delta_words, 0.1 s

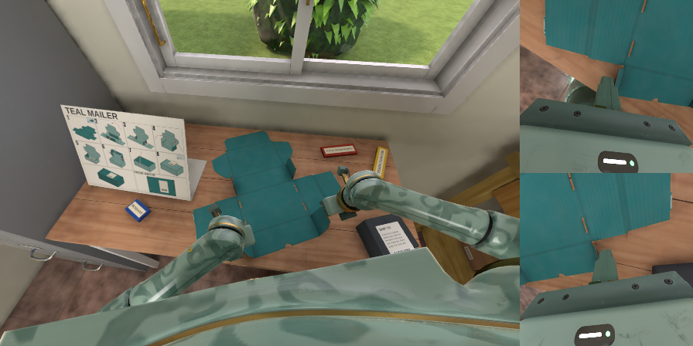R 223 604 254, -12 98 17, 95 6 29, 0. L -71 605 152, -1 98 20, 95 -5 30, 0. Base. Head -10 56. Camera 672, 0 83 56, 100 0 0

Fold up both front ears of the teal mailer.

R left 33 up 3 near 10 tipnear 6 tipleft 4 open 1 L right 34 up 2 away 11 tipnear 2 tipright 6 B500500500
